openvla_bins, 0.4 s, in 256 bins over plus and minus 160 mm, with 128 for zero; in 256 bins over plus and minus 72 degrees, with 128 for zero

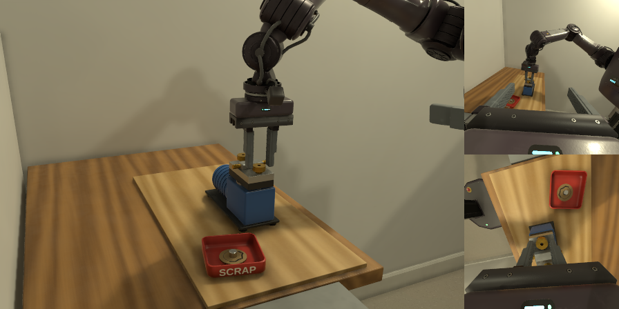R 53 11 831, -1 94 33, -96 8 -27, 31. L 275 -54 472, -41 -20 89, 91 -20 37, 110. Base. Camera 434, 1 -95 -33

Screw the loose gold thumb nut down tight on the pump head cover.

128 128 128 128 114 123 41 128 128 128 128 128 128 255 128 128 128
